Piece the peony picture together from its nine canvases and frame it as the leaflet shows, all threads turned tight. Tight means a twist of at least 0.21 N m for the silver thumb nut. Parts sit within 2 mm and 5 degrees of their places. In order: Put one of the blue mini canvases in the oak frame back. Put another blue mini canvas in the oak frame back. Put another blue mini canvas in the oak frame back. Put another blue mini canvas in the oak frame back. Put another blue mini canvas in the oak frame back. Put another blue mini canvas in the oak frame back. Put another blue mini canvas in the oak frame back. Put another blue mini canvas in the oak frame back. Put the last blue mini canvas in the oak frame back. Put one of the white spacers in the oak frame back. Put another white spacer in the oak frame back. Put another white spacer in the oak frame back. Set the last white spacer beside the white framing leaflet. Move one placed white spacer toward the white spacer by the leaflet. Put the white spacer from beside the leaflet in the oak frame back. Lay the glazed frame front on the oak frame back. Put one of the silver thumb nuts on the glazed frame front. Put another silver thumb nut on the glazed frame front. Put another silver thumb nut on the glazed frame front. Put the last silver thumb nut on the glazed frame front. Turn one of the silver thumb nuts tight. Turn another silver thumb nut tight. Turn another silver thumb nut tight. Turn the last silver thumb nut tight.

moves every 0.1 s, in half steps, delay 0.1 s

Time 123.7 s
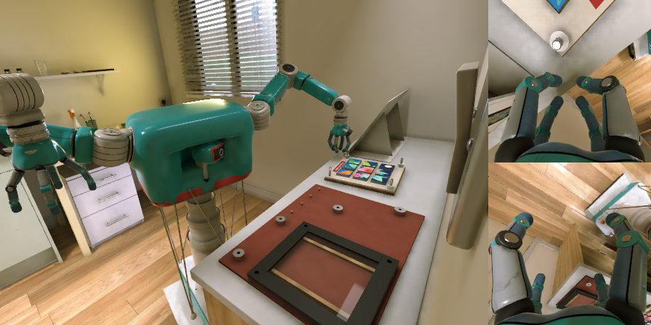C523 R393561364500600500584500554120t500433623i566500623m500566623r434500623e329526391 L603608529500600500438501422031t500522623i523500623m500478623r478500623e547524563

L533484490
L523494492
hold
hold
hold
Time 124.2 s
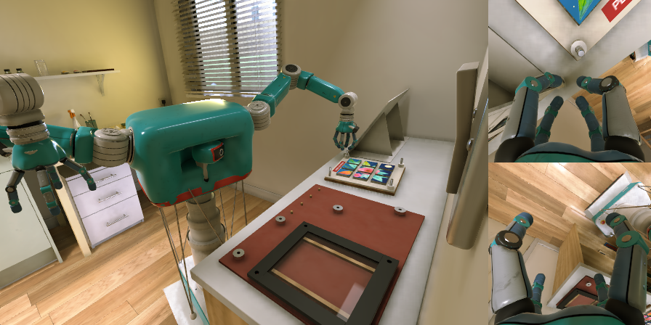C523 R393562364500600500584500554120t500433623i566500623m500566623r434500623e329526391 L608606527500600500438500422031t500522623i523500623m500478623r478500623e551525561

L502500514500514500500
L505504526500528500500
L506508530500536500500
L506510530502538499500
L504516524502530499500
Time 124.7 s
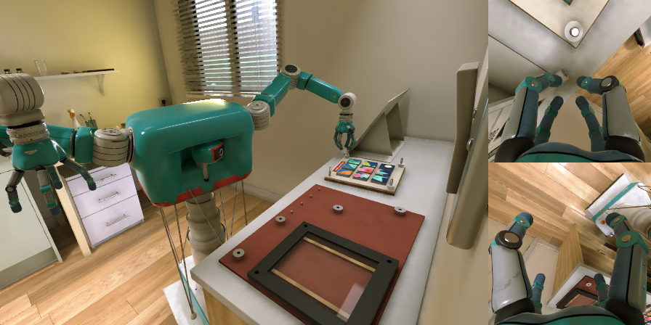C523 R393562364500600500584500554120t500433623i566500623m500566623r434500623e329526391 L609607533500600500423500437031t500522623i523500623m500478623r478500623e550526562

L503520516500520500500
L501518508
L501512502500502500500
L500506500e501508502
hold
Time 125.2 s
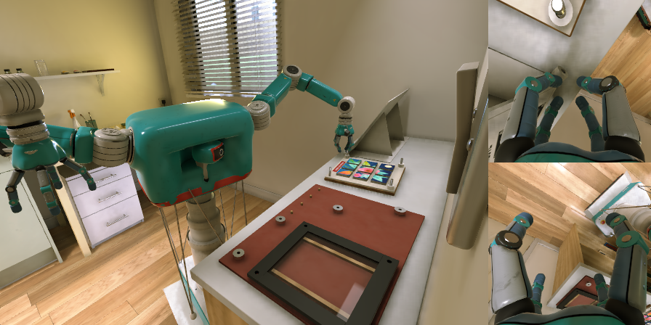C523 R393562364500600500584500554120t500433623i566500623m500566623r434500623e329526391 L610612535500600500415500447031t500522623i523500623m500478623r478500623e551526562

hold
hold
L496500500
L495500498
L492500497
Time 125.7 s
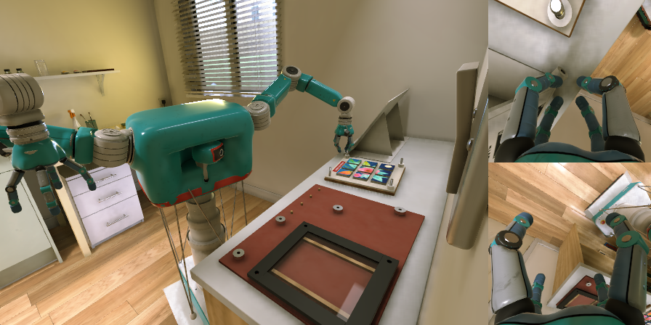C523 R393562364500600500584500554120t500433623i566500623m500566623r434500623e329527391 L610612535500600500415500447031t500522623i522500623m500478623r478500623e551527562

L491500495
L491500495
L491500495
L489500496
L489500496i502500501
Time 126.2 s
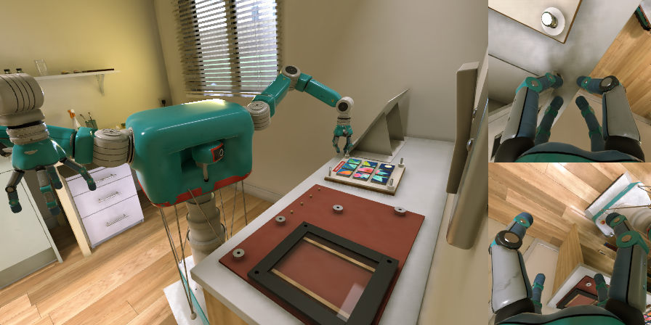C523 R393562364500600500584500554120t500433623i566500623m500566623r434500623e329527391 L608612534500600500415500447031t500522623i521500623m500478623r478500623e550527562

L491500495
L492500497
hold
L498500501i503500502
hold
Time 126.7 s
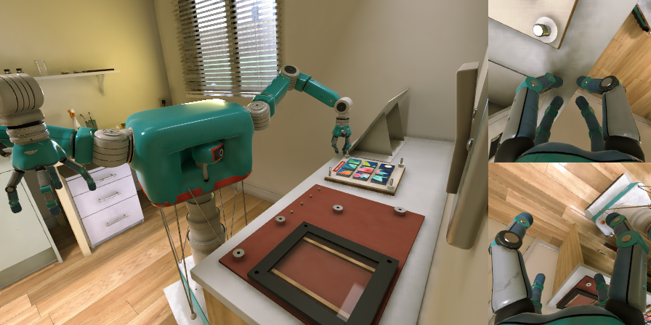C523 R393562364500600500584500554120t500433623i566500623m500566623r434500623e329527391 L606612533500600500415500447031t500522623i522500623m500478623r478500623e549526563

hold
hold
L497502499
L496502500i503500501
L496502500i504500501
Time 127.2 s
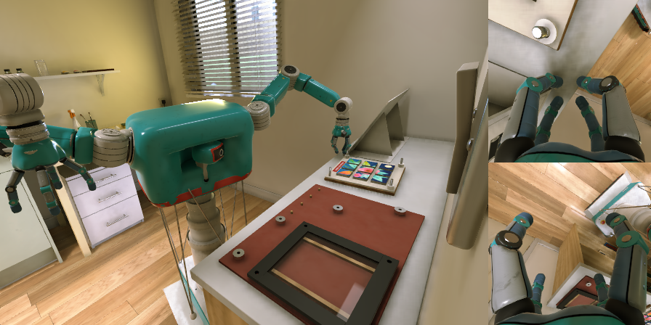C523 R393562364500600500584500554120t500433623i566500623m500566623r434500623e329527391 L606612533500600500415500447031t500522623i521500623m500478623r478500623e549526563

L495504498
L495504498
L497500497i500500501
L494498496i498500499
L494498496
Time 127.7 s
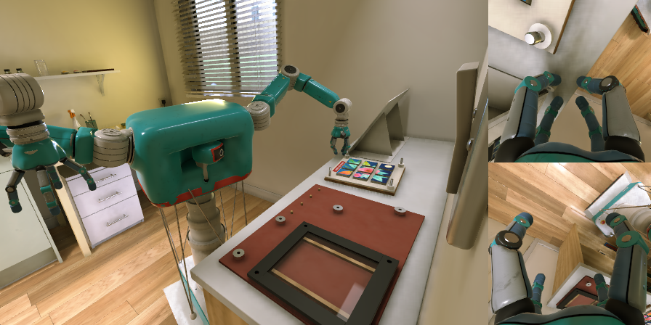C523 R393562364500600500584500554120t500433623i566500623m500566623r434500623e329527391 L604613532500600500415500447031t500522623i525500624m500478623r478500623e549526563

L494498496
L491496495
L492494497
L495492498
L497488497
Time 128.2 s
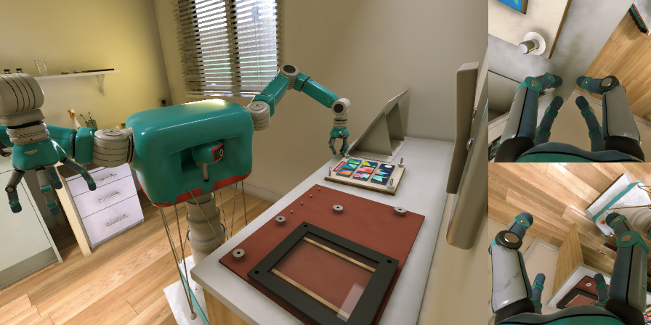C523 R393562364500600500584500554120t500433623i566500623m500566623r434500623e329527391 L603612531500600500415500447031t500522623i522500623m500478623r478500623e548526563

L499482498
L504474498500490500500
L509470496500478500500
L518478492500464500500
L525488491500454500500
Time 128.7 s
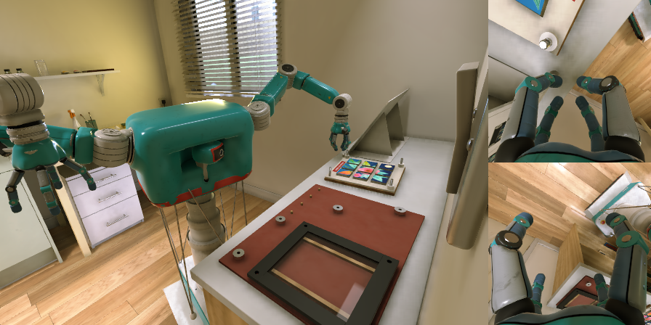C523 R393562364500600500584500554120t500433623i566500623m500566623r434500623e329527391 L603607530500600500420500440031t500522623i522500623m500478623r478500623e547525563

L525492491500456500500
L520494491500462500500e517506493
L511496495500478500500
hold
hold
